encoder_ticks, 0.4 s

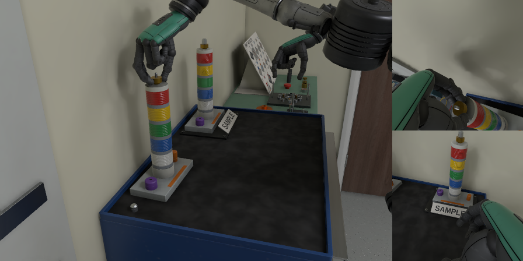R joints 54 96 -49 131 -96 44 -121, 426 -252 171, 7 49 -87, 99 -14 -1, 39, tips 15 9 125, 15 84 126, 6 44 74, -10 40 66, -21 39 59. L joints 101 5 -77 34 48 -92 67, 687 145 260, 1 2 -100, -74 -67 -2, 17, tips 16 -32 124, 24 -63 125, 6 -65 126, -10 -40 62, -21 -40 56. Torso joints 351. Base. Camera 399 823 461, 26 -87 -41, -96 -28 -3
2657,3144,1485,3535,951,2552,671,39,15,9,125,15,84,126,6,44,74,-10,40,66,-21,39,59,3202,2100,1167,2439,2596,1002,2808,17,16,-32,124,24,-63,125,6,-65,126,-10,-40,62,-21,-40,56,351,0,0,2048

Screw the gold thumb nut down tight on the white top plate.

2670,3145,1473,3536,952,2553,669,39,15,9,125,15,84,126,7,44,74,-10,40,66,-21,39,59,3173,2253,1199,2644,2693,1114,2571,2,17,-44,120,22,-55,123,6,-56,123,-10,-41,57,-21,-40,53,351,0,0,2048
